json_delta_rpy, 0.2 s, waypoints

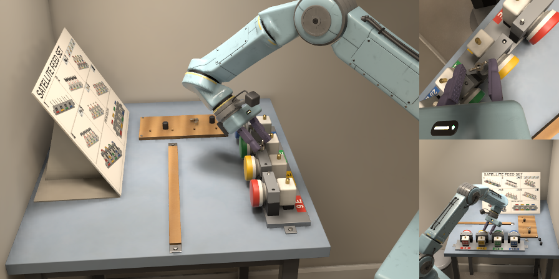R 536 52 94, -74 -4 -67, -6 100 1, 40. Base. Camera -3 929 692, 53 -69 -49, -80 -61 -1

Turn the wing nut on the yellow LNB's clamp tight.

{"arm": {"position": {"x": -0.7, "y": 1.1, "z": 2.9}, "rotation": {"roll": 0.6, "pitch": -12.6, "yaw": -0.3}}, "base": {"forward": 0.0, "left": 0.1, "turn_left": 0.0}}
